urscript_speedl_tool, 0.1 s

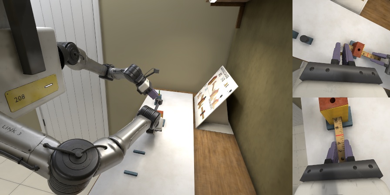R 49 465 673, 17 72 67, 97 0 -24, 19. L 56 375 846, 70 72 0, 0 0 -100, 9. Base. Camera 526, 1 42 91, 100 -3 0

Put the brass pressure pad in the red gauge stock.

speedl(in_tool([0.086, -0.008, 0.071, 0.00, 0.00, 0.00]), a=5) # right
rq_move(255) # right
speedl(in_tool([0.000, 0.000, 0.000, 0.00, 0.00, 0.00]), a=5) # left
rq_move(233) # left
set_base([0.000, 0.000, 0.00])
